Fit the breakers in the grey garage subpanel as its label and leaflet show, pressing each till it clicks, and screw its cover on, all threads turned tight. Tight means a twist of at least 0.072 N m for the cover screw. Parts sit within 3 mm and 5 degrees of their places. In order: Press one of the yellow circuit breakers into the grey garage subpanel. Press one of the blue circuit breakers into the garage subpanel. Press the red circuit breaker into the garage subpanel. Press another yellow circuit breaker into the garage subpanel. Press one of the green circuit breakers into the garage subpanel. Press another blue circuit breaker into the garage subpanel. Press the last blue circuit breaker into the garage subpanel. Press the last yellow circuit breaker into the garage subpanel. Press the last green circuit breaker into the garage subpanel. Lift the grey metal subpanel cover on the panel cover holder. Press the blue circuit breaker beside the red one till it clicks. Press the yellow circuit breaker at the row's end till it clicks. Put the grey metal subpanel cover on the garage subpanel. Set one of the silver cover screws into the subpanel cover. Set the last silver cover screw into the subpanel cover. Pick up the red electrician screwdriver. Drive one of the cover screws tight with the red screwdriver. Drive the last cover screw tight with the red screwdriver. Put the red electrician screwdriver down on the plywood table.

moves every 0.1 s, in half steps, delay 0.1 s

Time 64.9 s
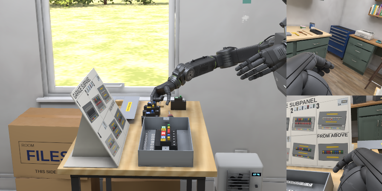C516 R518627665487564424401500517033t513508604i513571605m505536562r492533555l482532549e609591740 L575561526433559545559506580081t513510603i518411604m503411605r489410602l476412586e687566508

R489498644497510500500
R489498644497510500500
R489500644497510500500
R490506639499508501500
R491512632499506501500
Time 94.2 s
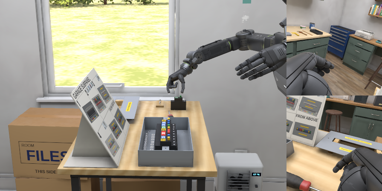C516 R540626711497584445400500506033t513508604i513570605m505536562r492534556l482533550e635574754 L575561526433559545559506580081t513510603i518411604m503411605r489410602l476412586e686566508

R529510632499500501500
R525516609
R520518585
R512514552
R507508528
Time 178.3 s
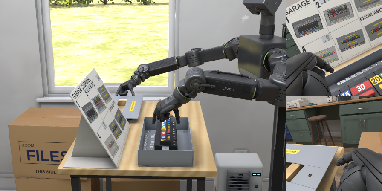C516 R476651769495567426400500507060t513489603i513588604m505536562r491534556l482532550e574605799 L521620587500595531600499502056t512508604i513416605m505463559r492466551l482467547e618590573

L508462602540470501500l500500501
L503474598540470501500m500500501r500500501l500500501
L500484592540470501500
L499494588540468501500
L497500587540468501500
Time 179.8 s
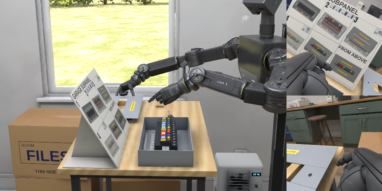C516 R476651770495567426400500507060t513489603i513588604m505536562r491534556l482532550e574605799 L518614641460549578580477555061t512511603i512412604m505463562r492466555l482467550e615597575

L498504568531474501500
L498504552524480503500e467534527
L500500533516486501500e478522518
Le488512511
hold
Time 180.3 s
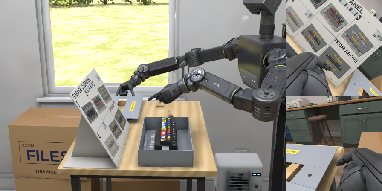C516 R476651770495567426400500507060t513489603i513588604m505536562r491534556l482532550e574605799 L516614653447533578571466562061t512511603i512412604m505463562r492466555l482467550e608606581

L501500501501500501500
hold
hold
hold
hold
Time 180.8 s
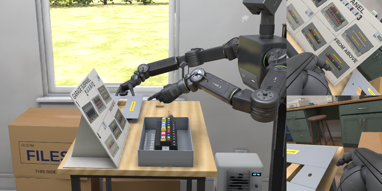C516 R476651770495567426400500507060t513489603i513588604m505536562r491534556l482532550e574605799 L516614654446532578570465562061t512511603i512412604m505463562r492466555l482467550e608607582

hold
hold
L503498497
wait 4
Li501499500m500500501
Li502499500m499499510r500501504l500500501
Li504499500m498488529r499499521l501502512
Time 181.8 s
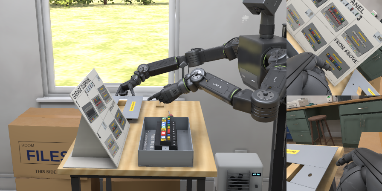C516 R476651770495567426400500507060t513489603i513588604m505536562r491534556l482532550e574605799 L516614654446532578570465562061t512511603i513411604m505463563r492466555l482467550e608606581

Li504500500m498469539r497478542l499492532
Lm499452532r498451542l495465540
Li502500500m500463516r499450526l493447526
Lm500475503r500468508
Li501497499m500489499r500486499l498474494
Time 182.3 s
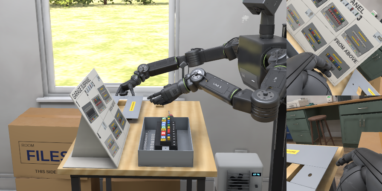C516 R476651770495567426400500507060t513489603i513588604m505536562r491534556l482532550e574605799 L516614654446532578570465562081t512511603i517414605m503417606r490419604l476423591e608606581

Lr500491499l500490495
Li501496499m500497500r499491498l501495498
Lr499491497l500497498
Li501496498r499493497l500499500
Li500495498r500496498l500499499
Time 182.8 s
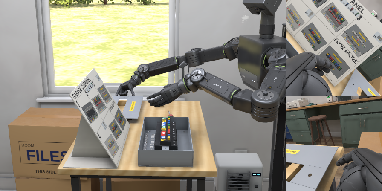C516 R476651770495567426400500507060t513489603i513588604m505536562r491534556l482532550e574605799 L516614654446532578570465562081t512511603i518410604m503410605r489406601l476412586e608606581

Li500493497l500499500
Li500491496l500499499
hold
Ll499498499
Ll500500501
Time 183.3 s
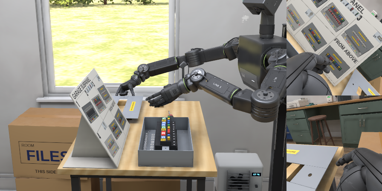C516 R476651770495567426400500507060t513489603i513588604m505536562r491534556l482532550e574605799 L516614654446532578570465562081t512511603i519401600m503410605r489404600l476411585e608606581

hold
Ll500499500
Ll500499499
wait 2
L492506520499498499500
L479514543
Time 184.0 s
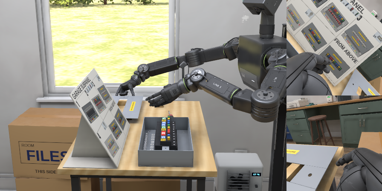C516 R476651770495567426400500507060t513489603i513588604m505536562r491534556l482532550e574605799 L516614654446532578570465562081t512511603i519400599m503410605r489404600l476413586e607607582

L464524575498496496500e429528560
L451532599497496494500e413532581
R504498498 L443538613497494494500e404532600
L439540620495492493500e406532612
L435544619493490493500e411528625
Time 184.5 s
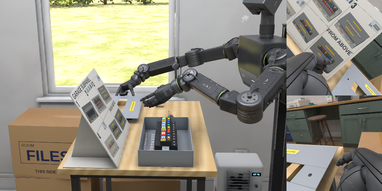C516 R476651770495567426400500507060t513489603i513588604m505536562r491534556l482532550e574605799 L509619668446534577568464564081t512511603i519400599m503411605r489404600l476413586e595611592

L429546611490484493500e419520631
R503498497 L423552584484476494500e428512630
L421556558481468494500e438504628
R504498496 L422554529477464495500e450498617
L425550511476462494500e460492610
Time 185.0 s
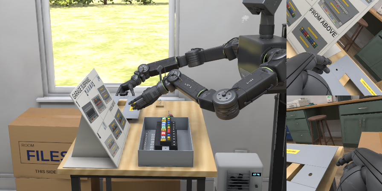C516 R476651769495567426400500507060t513489603i513588604m505536562r491534556l482532550e574605799 L492630688438543565556467576081t512511603i519400599m503411605r489404600l476412586e578615621

L430544496479468497500e468488595
L436540488483474498500
R504496496 L441534476489482498500
L448532471
L462536474
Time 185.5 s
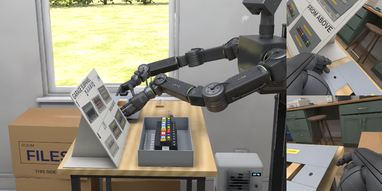C516 R476651769495567426400500507060t513489603i513588604m505536562r491534556l482532550e574605800 L479639687429552548542476588081t512511603i519400599m503411605r489404600l476412586e574613634

L478538483
L490530491
L497518494
hold
hold
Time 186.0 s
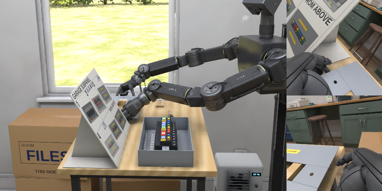C516 R476651769495567426400500507060t513489603i513588604m505536562r491534556l482532550e575604800 L474645684428553546540476589081t512511603i519400599m503411605r489404600l476411585e574614638

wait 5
L503496497
hold
hold
hold
R504498493 L506496503501502501500
R504498487 L510494507506506500500
R503500481 L510492509507510498500
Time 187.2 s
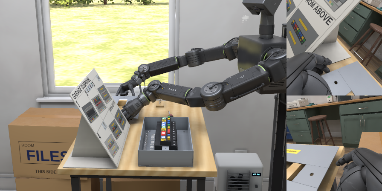C516 R476651769495567426400500507060t513489603i513588604m505536562r491534556l482532550e575604800 L474645684428552546540476589081t512511603i519400599m503410605r489404600l476411585e574614638

R503500479 L509492508510514498500
R503500479 L507494507510514498500
R503500481 L507494507510512498500
R502498486 Lm501502500l499498499
L504496504503506500500m501504500l498497498
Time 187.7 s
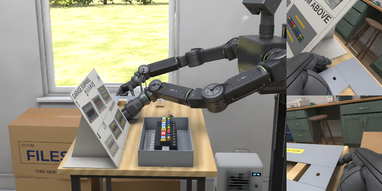C516 R476652765495567426400500507060t512490603i513589604m505536562r491534556l482532550e575605800 L475644686433550555546470584081t512511603i519400599m503408605r489404600l476411585e574615634

R504494490 L503492503503504500500m502505500
R504490490i501500500 L503488503503504500500m502508501
R504484490 L503482503m503509502
R502480491i502500500 L504478504m503508502l501500500e494486500
Rt504500500 Ll501501500
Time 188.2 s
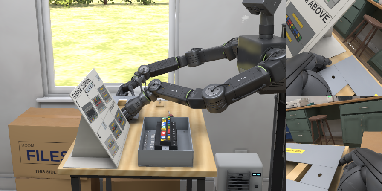C516 R476651765495567426400500508060t509490603i511589603m505536562r491534556l482532550e575604800 L475643686435550557548468582081t512511603i519400599m503408604r489404600l474408583e574614633

R504484493t505499500i504500501 Ll502502501
Rt506499500 Ll502504502
Lm503508501
Rt506499500i505498501 Ll501503502
Rt506499500 Ll500503502
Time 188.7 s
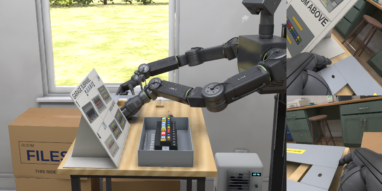C516 R476650765495567426400500508061t511490603i511590603m505536562r491534556l482532550e575603801 L475642686435550557548468582081t512511603i519400599m503406604r489404600l477412585e574613633

R504490493i505498501 L504490504m503508502l499503502
R510476498t506499500 L510476509l498503502
R517458505 L518460516l497503502
R529440510i504497501 L529442521l498503502
R544430511i504496501 L544432523500502503500l499502501
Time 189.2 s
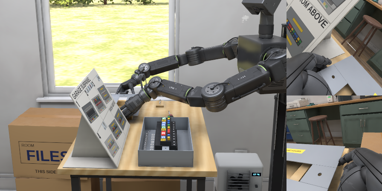C516 R477647766494567426400500508061t512490603i513589603m505536562r491534556l482532550e577601804 L476639687435550557548468582081t512511603i519400599m503407604r489404600l475413587e574612632

R563432505i504495502e548454554 L566432514505508507500l501500500e508496456
R581436497i504495502 L587436506509516514500l503498499e522508428
R596442490i504494502 L605442495514520518500l504498499e535516410
R604444484i503493502 L613446486515522519500m503507501l503497498e545518406
R605448474t505500500i503493502 L615450475516524518500l501496497
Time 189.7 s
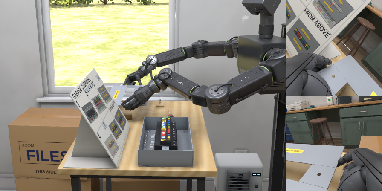C516 R490636767494567426400500508060t514489603i514585605m505536562r491534556l482532550e590592815 L490627688436544564555468577081t512511603i519400599m503405604r489404600l478412585e579614618

R601450460i503494502 L610454459515524516500l499495496
R586456438t503501500i502495502 L595460440512518514500l498499499
R571462416i502496501 L575466420l498500500e567492402
R552470398 L555474404l498501501e568482407
R537478388499496501500t502502500i502498500 L539480395e568470410
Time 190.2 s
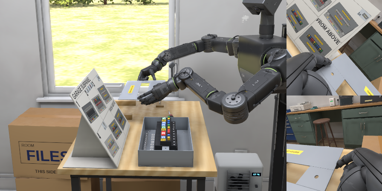C516 R507628758494567426400500508057t515488603i514579606m505536562r491534556l482532550e600587821 L509620678441533574566467568081t512511603i519400599m503407604r489404600l477411585e591615599

R528482383t502502500 L529484391500504503500
R524484381t502502500i501500500 L524484390
R524484381t503502500i501500500 L523486388
R522484380t504502500 L524488387
R522486380t504502500 L523488386499500501500e575454441
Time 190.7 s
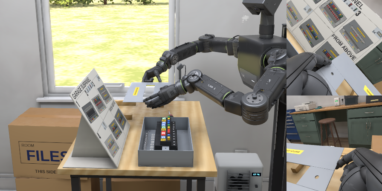C516 R511626738495567426400500507055t514491603i513580606m505536562r491534556l482532550e594588818 L513618659441532574567467567081t512511603i519400599m503406604r489404600l476411585e603610586

R522488380t503502500 L521488387499498499500
R522488380t502501500 L520488389497498497500
R524490381t501502501e429518444 L520490389497498494500
R523490383t501501501 L520490389496498496500m502506502
R523490383 L520490389496498496500
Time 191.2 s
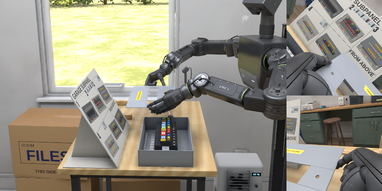C516 R515625716495567426400500507053t513493603i513581606m505536562r491534556l482532550e582592810 L517617636441534573565466568081t512511603i519400599m503406604r489404600l476411585e618601575

R521490381t505500500 L520490389497496497500
R523490383t504500499 L520490389497496497500
R523492383i502498501 L519490390497496497500
R523492383t505501500e436518404 L519490390496498496500
R523492383t504501501 L519490390496498496500m502506501
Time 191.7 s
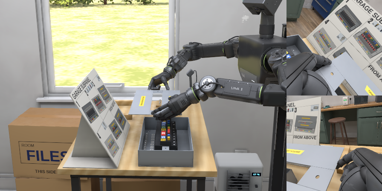C516 R518624694495567426400500507053t513493603i513581606m505536562r491534556l482532550e569596796 L520616614441537571562465570081t512511603i519400599m502405604r489404600l476411585e630594570

R523490383i503497501 L519490390496498496500
R523490383i503498501 L520490391497496497500l500499500
R521492384t503501500e456510390 L520490391497496497500
R523498386i503499500 L519496393498496496500l499499500
R523508388 L519506396497498494500m503505502l499498499
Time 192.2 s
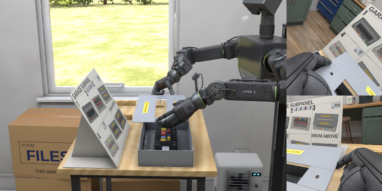C516 R522624669495567426400500507053t513494603i513581606m505536562r491534556l482532550e557600773 L524616590441541569559464572081t512511603i519400599m502406603r489404600l476410585e640588569

R521528403t504500500i503499500 L517528410497498497500l499498498
R517546421i503500500 L515546427i500499499l500499500
R513552444e500532441 L510554450i501498499l501502501
R511548461 L508548467i501497498
R508530480i502499501 L506532484i500498499
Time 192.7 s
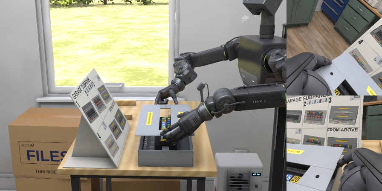C516 R525630653495567426400500507052t514494603i513581605m505536562r491534556l482532550e556605760 L526622574441542569558464573081t512511603i519401600m502404603r489404600l475409583e641588568

R507514490 Li499500500m502506502l501500500
Rt503500500i503498501
R504498498
Ri503498500 L502496504m503507502
Ri502499500
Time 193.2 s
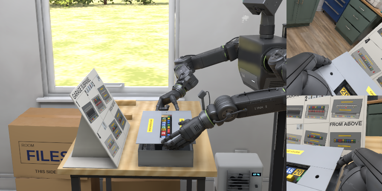C516 R525635650495567426400500507052t514494603i514581606m505536562r491534556l482532550e556607757 L526626572441542568558464573081t512511603i519400599m501404603r489404600l476409584e641589569

hold
hold
Ll500501500
Ri502499501
Ri502498501
Lm502505501l501501501
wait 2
Ri502499500
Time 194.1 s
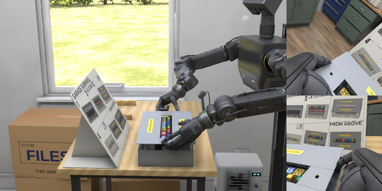C516 R525635650495567426400500507052t514494603i513581606m505536562r491534556l482532550e556607757 L526627572441543568558464573081t512511603i518400599m501404603r489404600l477410584e641589569

Ri501499500
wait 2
Rt504500500
Rt503500500 Ll499500500
hold
R501490501501500501500 L503498506m503504501
L503498506501500501500
R501494501i502499500 L503502506m503504502
R502500504 L502502504m503505502
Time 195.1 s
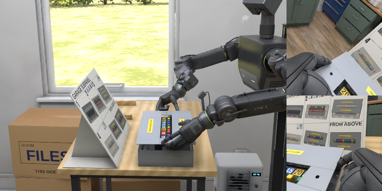C516 R525635650495567426400500507052t514494603i513581606m505536562r491534556l482532550e556607757 L526627572441542569558463573081t512511603i518400599m501404603r489404600l476410584e641589569

R502506510
R502508518 L500498506
R502510521i502499501
R504510520i502498501 L502496504l501501500
R502510515t497497500i500502500
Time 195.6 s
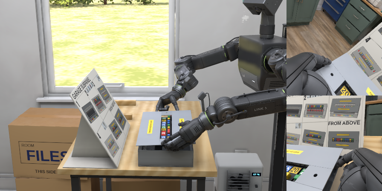C516 R525637653495567426400499507052t517494603i515579606m505536562r491534556l482532550e557608759 L526628572441542569558463573081t512511603i518400599m501406604r489404600l476411584e641590569

R502510513t496496500i498508498 Ll501500500
R502510510i498509498 Lm502504501
R502512507i499507498
R503512506
R503514506
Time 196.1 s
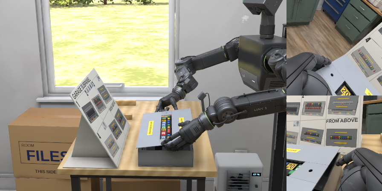C516 R525639654495567426400499507060t513490603i513588604m505536562r491534556l482532550e557609761 L526628572441542569558463573081t512511603i518400599m501406604r489404600l477411584e640590569

L503496500
R502506504 L503496497
L501498496
L503502494m503504501
L501508496
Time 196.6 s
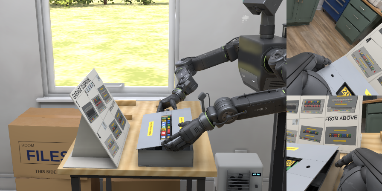C516 R525641655495567426400499507059t512489603i513585605m505536562r491534556l482532550e558611761 L526628571441542569558463572081t512511603i518400599m501408605r489404600l477411584e640590569

L503512497
L501514499m502503500
L503512500
L503510500m502503500
L501512501
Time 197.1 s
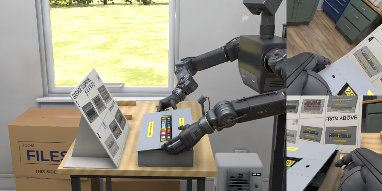C516 R525641654495567426400499507059t512489603i513585605m505536562r491534556l482532550e558611761 L526631570441541569558463572081t512511603i518400599m502412605r489404600l477411584e640591569

L501512501
R502498504 L501512501
R502496510 L503508497
R504494517 L503502494
R502486521e498486517 L502492489499500501500
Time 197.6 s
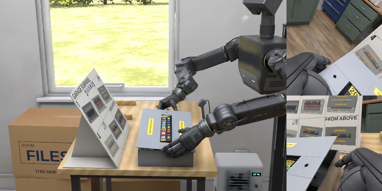C516 R526641655495567426400499507059t512489603i513585605m505536562r491534556l482532550e558611762 L526634570441542569558463572081t512511603i518400599m502413605r489404600l477411584e639592569

R504476522 L502476486
R504460520 L501458487
R504444514 L502440491
R502430510 L503428494
R503428506e487456502 L503424500
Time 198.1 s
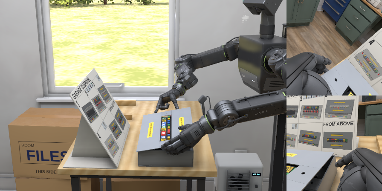C516 R526633658494567426400499507059t512489603i513585605m505536562r491534556l482532550e557606765 L526626567440541569558463573081t512511603i518400599m501412605r489404600l477411584e640590569

R503444503 L501440501
hold
hold
hold
hold
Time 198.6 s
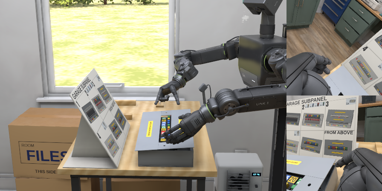C516 R526626658495567426400499507059t512489603i513585605m505536562r491534556l482532550e556602765 L526619567440542569558464573081t512511603i518400599m503413605r489404600l477411584e640589569

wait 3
R502498504 L502498504
R500500506 L502498507
R499500507
R500500506
hold
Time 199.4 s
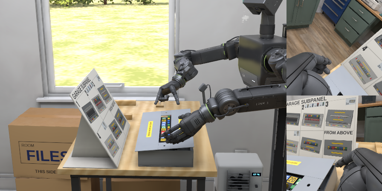C516 R526626659495567426400499507059t512489603i513585605m505536562r491534556l482532550e556602765 L526619568440541569558464573081t512511603i518400599m503413605r489404600l477411584e641588569

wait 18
Li500501500
Li499503501m500509500r500503501
Li497506503m500528494r500525503l501511504
Li495508504m501544475r501554487l503538502
Li495508503m502540462r502556465l505554483
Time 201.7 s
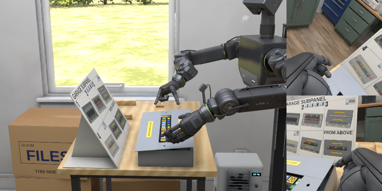C516 R526626659495567426400499507059t512489603i513585605m505536562r491534556l482532550e556602765 L526619568440541569558464573075t512511603i516405602m504441599r489430602l478424589e641588569

Li497506502m501523467r503536455l504543465
Lm501507483r502511467l503521464
Lm501502494l501503480
Lm500500495l501500496
Lm500500496r500500498l501500498
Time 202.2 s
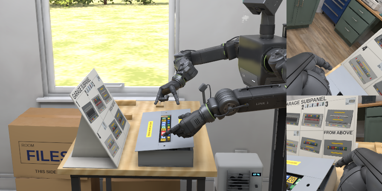C516 R526626659495567426400499507059t512489603i513585605m505536562r491534556l482532550e556602765 L526619568440541569558464573061t513511603i513411603m505464565r492466556l482467552e641588569

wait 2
Ll500500499
hold
Lt500491502i500510502
Lt500485502i500516502
Lt500484501i500517501
Lt500489500i500512500
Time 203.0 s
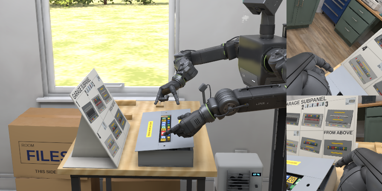C516 R526626659495567426400499507059t512489603i513585605m505536562r491534556l482532550e556602765 L526619568440541569558464573045t512501605i513423605m505464562r492466555l482467550e641588569

Lt500491500i500511500
Lt500489500i500505500
Lt500490500i500505500
Lt500501500i500502500
Lt500496499i500510499m500500499l500500499
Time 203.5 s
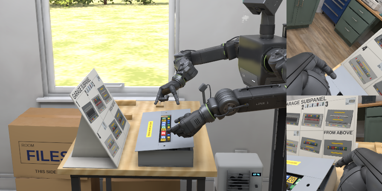C516 R526626659495567426400499507059t512489603i513585605m505536562r491534556l482532550e556602765 L526619568440541569558464573023t513485605i513435605m505464562r492466555l482467550e641588569

Lt500498500i500503500m500499500
Lt500493499i500505499m500500499
Lt500498500i500498500m500500501
hold
Lt500501500
hold
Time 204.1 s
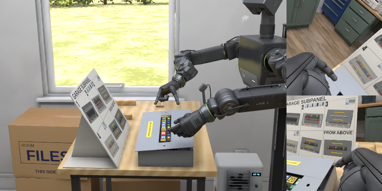C516 R526626659495567426400499507059t512489603i513585605m505536562r491534556l482532550e556602765 L526619568440541569558464573019t512483604i513439605m505464563r492466555l482467550e641588569

hold
L501498501497502500500
L500500500493508499500
L497502497486516498500
L494504495479526497500
L491504492471534496500
L490504491469538496500e455510505
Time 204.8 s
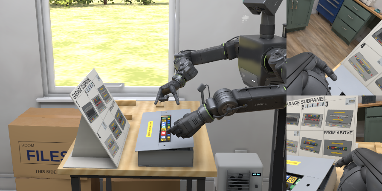C516 R526626659495567426400499507059t512489603i513585605m505536562r491534556l482532550e556602765 L525620567449549571566470569019t512483604i513439605m505464563r492466555l482467550e637590569

L490504491466540496500e451510507
L490504491466540496500
L490504491466540496500
L488506492466540496500
L488506492466540496500
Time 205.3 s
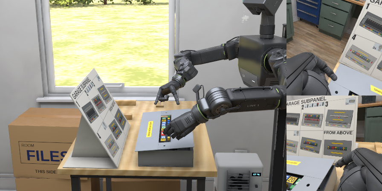C516 R526626659495567426400499507059t512489603i513585605m505536562r491534556l482532550e556602765 L524622564470566569582482554019t512483604i513439605m505464563r492466555l482467550e628592570

L488506492466540496500
L488506492464540495500
L488506495464540495500
L488506495464540495500
L488506495466540496500
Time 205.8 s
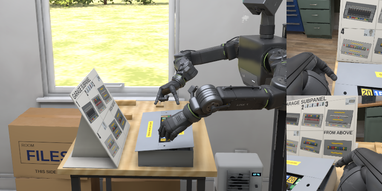C516 R526626659495567426400499507059t512489603i513585605m505536562r491534556l482532550e556602765 L522624562488580558593489535019t513483604i513439605m505464563r492466555l482467550e619593573

L490504493466540496500
L490506493466540496500
L491506495464540495500
L491506495464538495500
L491506495466536496500
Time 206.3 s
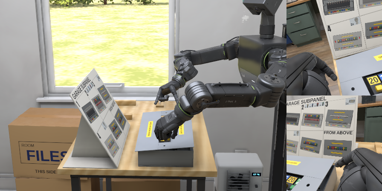C516 R526626659495567426400499507059t512489603i513585605m505536562r491534556l482532550e556602765 L520627560505593537599491508019t513483604i513439605m505464563r492466555l482467550e606591579

L493508496471532496500
L496516499479526497500
L497532500486518498500
L500544503490510499500
L502544507
